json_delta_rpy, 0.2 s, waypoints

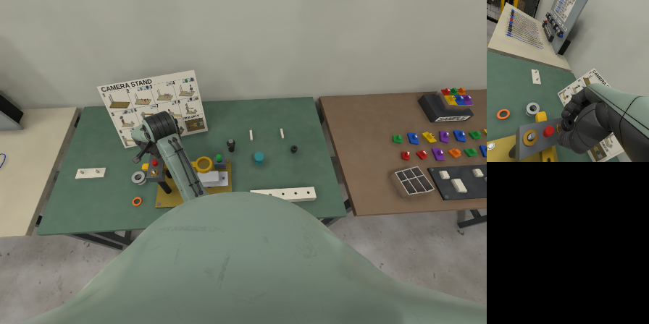R 549 300 244, 1 1 -100, 69 73 1, 32, tips 20 34 149, 32 82 150, 9 90 152, -13 49 80. Base. Camera 95 -1 942, 49 -3 -87, -6 -100 0

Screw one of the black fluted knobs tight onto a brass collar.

{"arm": {"position": {"x": 21.9, "y": -18.0, "z": -2.1}, "rotation": {"roll": -0.5, "pitch": 0.3, "yaw": -0.6}, "grip": 0.20, "thumb": {"thumb_x": -0.4, "thumb_y": 0.4, "thumb_z": -0.4}, "index": {"index_x": -1.1, "index_y": -4.0, "index_z": -0.6}, "middle": {"middle_x": -1.5, "middle_y": -16.2, "middle_z": -4.2}, "ring": {"ring_x": 0.0, "ring_y": 0.0, "ring_z": -0.3}}, "base": {"forward": -0.1, "left": 0.0, "turn_left": 0.0}}
